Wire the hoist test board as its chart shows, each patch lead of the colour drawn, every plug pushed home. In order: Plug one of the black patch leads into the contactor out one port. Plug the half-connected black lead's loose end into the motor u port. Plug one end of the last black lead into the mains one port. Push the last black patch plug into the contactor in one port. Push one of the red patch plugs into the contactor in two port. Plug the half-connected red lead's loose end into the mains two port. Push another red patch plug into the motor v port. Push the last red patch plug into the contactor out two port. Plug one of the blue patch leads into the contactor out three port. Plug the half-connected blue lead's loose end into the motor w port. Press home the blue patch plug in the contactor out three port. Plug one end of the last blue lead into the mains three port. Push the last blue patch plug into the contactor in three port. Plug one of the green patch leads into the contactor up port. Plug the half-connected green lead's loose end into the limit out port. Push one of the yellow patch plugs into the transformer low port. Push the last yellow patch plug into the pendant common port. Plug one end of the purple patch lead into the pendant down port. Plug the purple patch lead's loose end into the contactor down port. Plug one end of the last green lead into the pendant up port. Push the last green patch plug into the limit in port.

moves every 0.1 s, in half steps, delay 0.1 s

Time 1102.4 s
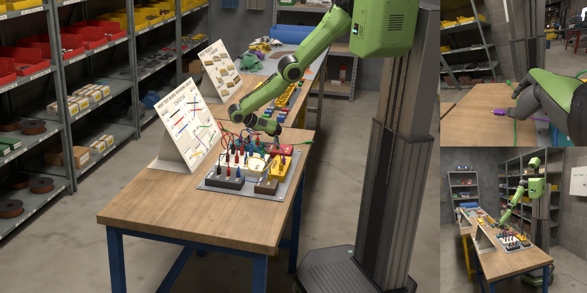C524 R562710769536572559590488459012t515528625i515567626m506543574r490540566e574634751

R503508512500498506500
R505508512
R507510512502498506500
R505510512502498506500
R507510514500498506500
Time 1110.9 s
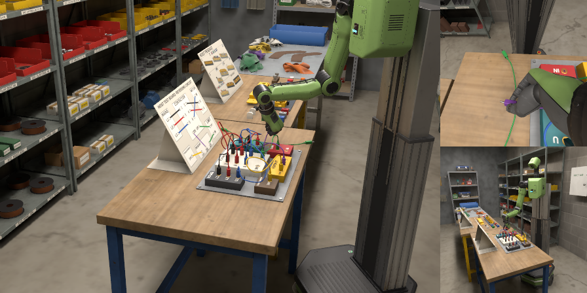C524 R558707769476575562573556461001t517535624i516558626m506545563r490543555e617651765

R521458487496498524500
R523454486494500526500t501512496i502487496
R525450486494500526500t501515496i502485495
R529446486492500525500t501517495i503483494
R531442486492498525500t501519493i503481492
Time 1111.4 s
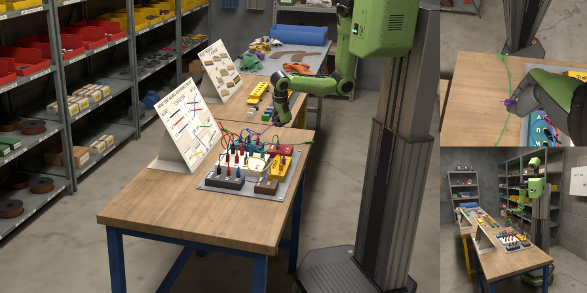C524 R564694765458571557559569458001t517536625i516558626m506545563r490543555e633651769

R531438486492498525500t502521492i504479491
R531438486491500523500t502523491i504477490
R529442488491500519500
R525450490493500516500
R520460495495500512500i501476489
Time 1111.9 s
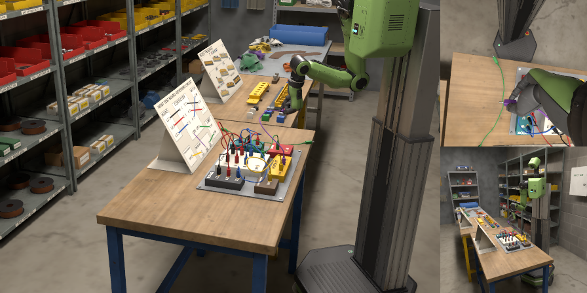C524 R571678762444566551545575452000t516536624i519558626m506545563r490543555e647648773

R514472497497500508500t502516494i499482493
R508486497498500504500t503510497i499488496m500500499
hold
Ri502488496
Rt500511497
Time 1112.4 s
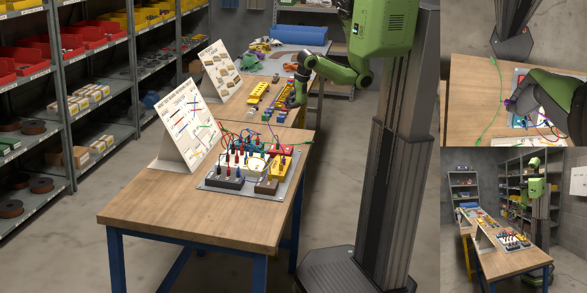C524 R573674761442564550542576451001t518535625i516558626m506545562r490543555e649647774

hold
hold
hold
hold
hold
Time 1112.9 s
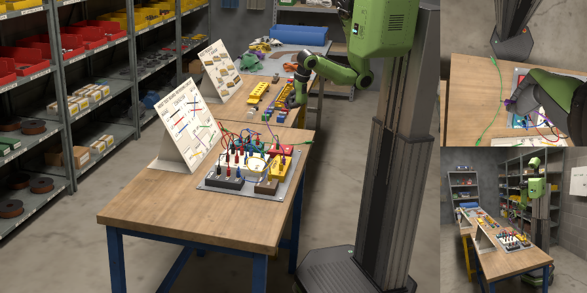C524 R573674761442564550542576451001t517535625i516558626m506545562r490543555e649647774

hold
B499500501
B496500509
B491500523
B486499539
B481499553
R502498498 B476499564
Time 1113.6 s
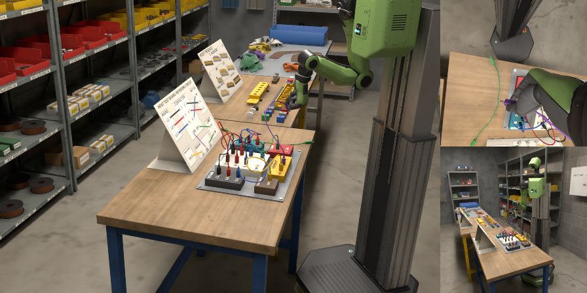C524 R574674756438564545546576454001t517535625i516558626m506545562r490543556e649647775

B473498572
B471498579
R500500500 B470497581
B470497579
Rt499511496 B472498575
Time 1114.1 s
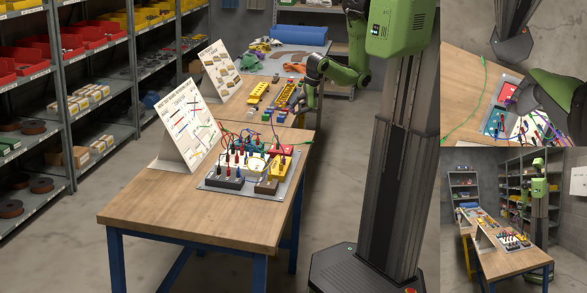C524 R580674739429564528556576468001t517535625i516558626m506545562r490543555e647647776

B475498566
B478498557
B482499545
B488499529
R500500500 B494499514
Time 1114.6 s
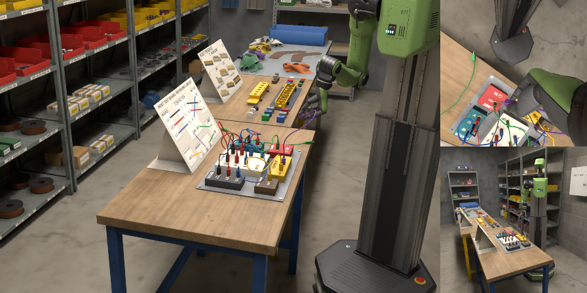C524 R587674727424564513562576480001t516535625i516558626m506545562r490543555e645647777

hold
R498500499
hold
hold
B500500500
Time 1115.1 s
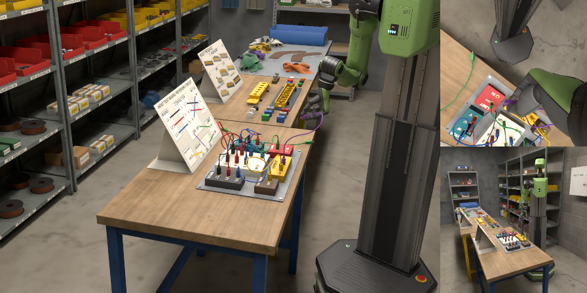C524 R587674726424564512562576481001t516535625i516558626m506545562r490543555e645647778

hold
R501502498497502501500
R502506496494506503500
R504510497488512505500
R504514500485514508500
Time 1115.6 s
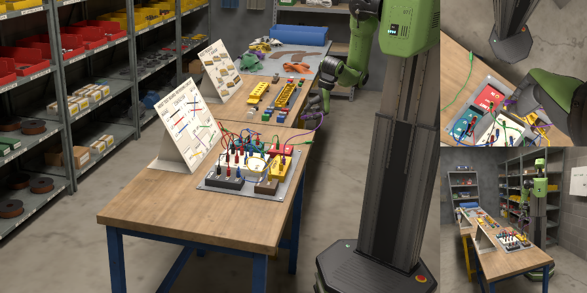C524 R588675726424564512560576477001t516535625i516558626m506545562r490543555e647646779

R504516505481516510500
R504514509478516511500
R507512513476516510500
R510510515475516509500
R514506516473514508500
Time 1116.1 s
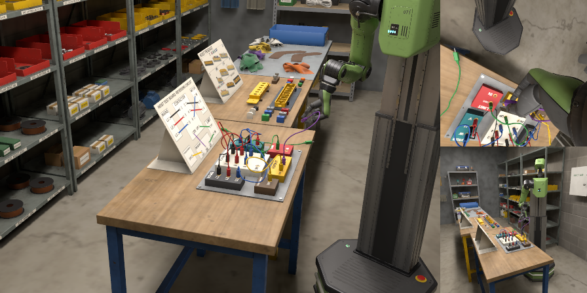C524 R589678728420559512549574454001t516535625i516558626m506545562r490543555e652639792

R516504517471512507500
R514502512470510505500
R509502505470510502500m500500501
R499506493470512502500
R489510483470514500500
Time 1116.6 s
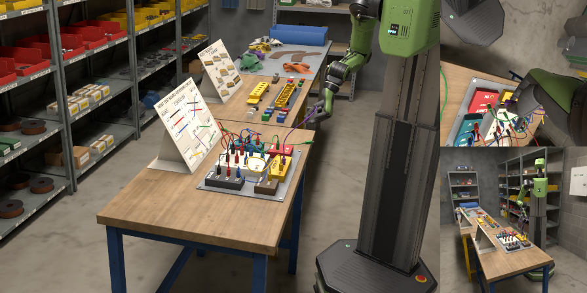C524 R591679731419558506539561431001t516535625i516558626m506545562r490543555e653627806

R477512474471518498500
R467514469471518498500
R456516463471520498500
R448518457473520499500
R441516448473522499500
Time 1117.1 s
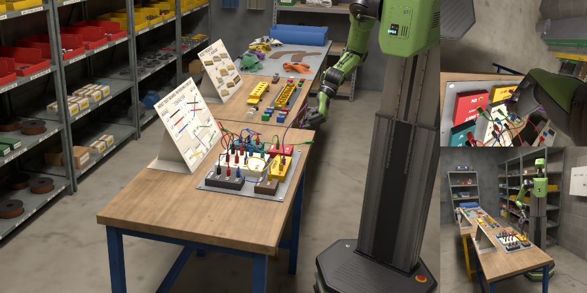C524 R583683723420560504526540412001t516535625i516558626m506545563r490543555e648632802

R435514443473522499500
R428510439473522499500t500514495i503485494
R427508436472522497500t500516494i503483493
R427504436472520497500t500518493i503481492
R427502436475520496500t501521492i503479491
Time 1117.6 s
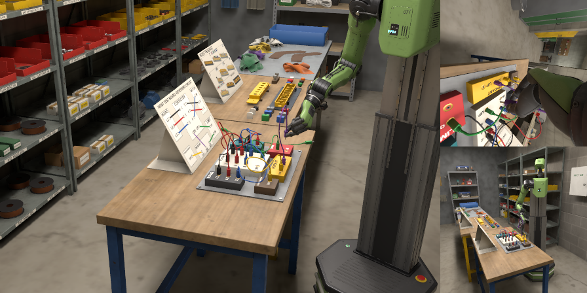C524 R565686707422563505507517402001t516535624i516558626m506545563r490543556e639643786

R430504440477518497500t502523491i504477490
R434506445478516495500
R445514459484512496500t506522491i498477489
R457524479493508496500t509522492
R469534495499506497500i502478490
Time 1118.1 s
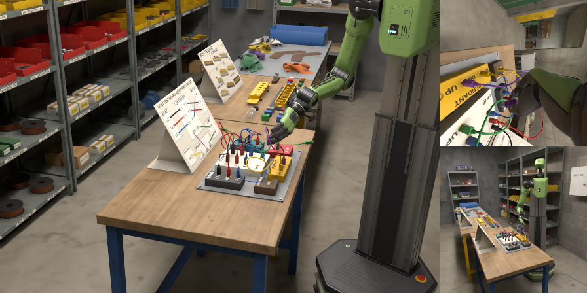C524 R548689694425566504493499400000t512536624i517557626m506545563r490543555e629649772

R478540502502504496500t504516494i503485494m500500499
R487542502t500512496i502490496
R495540502
R497532501501500498500
R500524500
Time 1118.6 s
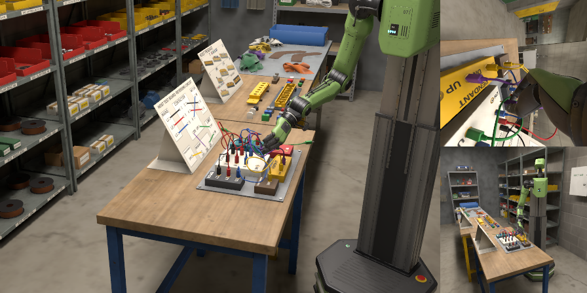C524 R544699694427568507490500400001t516535624i516558625m507545562r490543555e627649768

R500514500
hold
hold
hold
R498508499497496505500
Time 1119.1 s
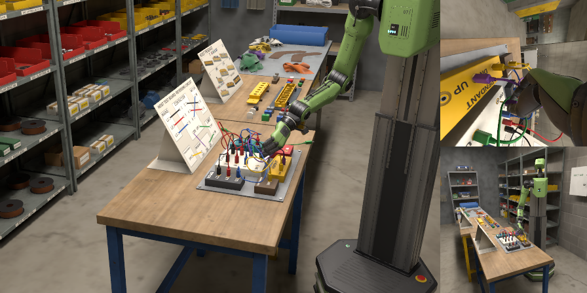C524 R544702694427568507490500400001t515535624i516558625m507545562r490543555e627650767

R495514497494494511500
R495514497
R495508497498498504500
R495506497
R496504498
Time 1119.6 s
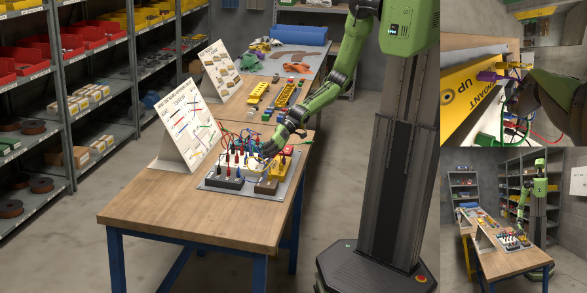C524 R542704693424564503493497400001t515535624i516558625m507545562r490543555e627650766

R497504496
R497504496
R496504498
R496504498
R498504499
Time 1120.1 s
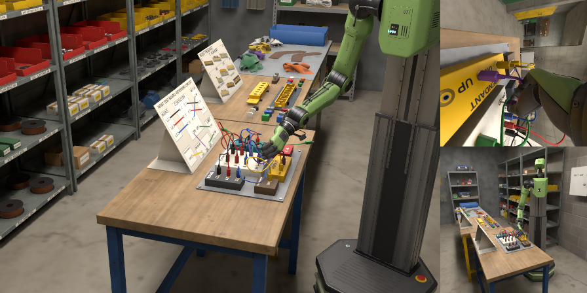C524 R542705693423564503493497400001t515535624i516558625m507545562r490543555e626650765

R500506500
R502504501
R502504501
hold
hold
